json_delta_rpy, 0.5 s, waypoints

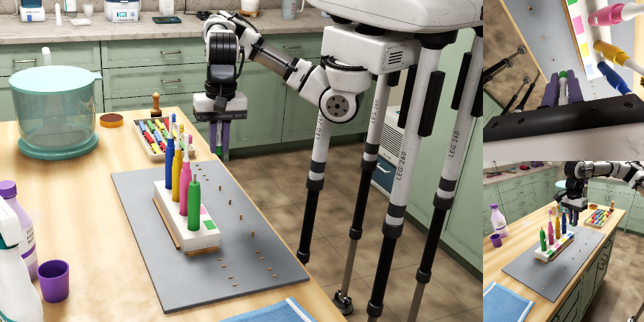R 655 10 174, 0 1 -100, 92 -40 -1, 14. Camera 1312 873 692, -57 -68 -45, -78 62 6

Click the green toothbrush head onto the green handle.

{"arm": {"position": {"x": 58.2, "y": 53.1, "z": 35.7}, "rotation": {"roll": -0.3, "pitch": -0.2, "yaw": -43.9}, "grip": 0.00}}
